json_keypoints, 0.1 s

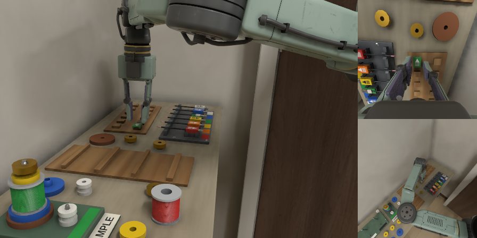R 730 -65 48, 0 0 -100, 98 20 0, 26. Base. Camera 420 617 276, 27 -91 -30, -96 -29 4
{"arm": {"points": [730.6, -64.7, 167.8, 707.6, -69.4, 47.8, 753.0, -60.1, 47.7]}, "base": [0.0, 0.0, 0.000]}

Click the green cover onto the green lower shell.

{"arm": {"points": [730.2, -65.1, 157.8, 707.3, -69.8, 37.8, 752.7, -60.5, 37.7]}, "base": [0.1, 0.0, 0.000]}
